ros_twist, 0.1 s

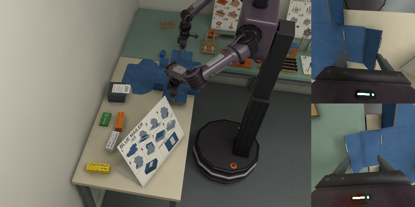R 477 -248 900, -2 15 -99, -11 98 15, 88. L 428 180 898, 2 -16 -99, -12 98 -16, 88. Base. Camera 140 1502 2382, 19 -62 -76, -95 -30 0

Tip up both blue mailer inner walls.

right_twist: {linear: {x: 0.020, y: -0.163, z: -0.053}, angular: {x: 0.36, y: 0.04, z: 0.00}}
right_gripper: {position: 0.086}
left_twist: {linear: {x: -0.013, y: 0.155, z: -0.069}, angular: {x: 0.00, y: 0.00, z: 0.00}}
left_gripper: {position: 0.086}
cmd_vel: {linear: {x: 0.000, y: 0.000}, angular: {z: 0.00}}
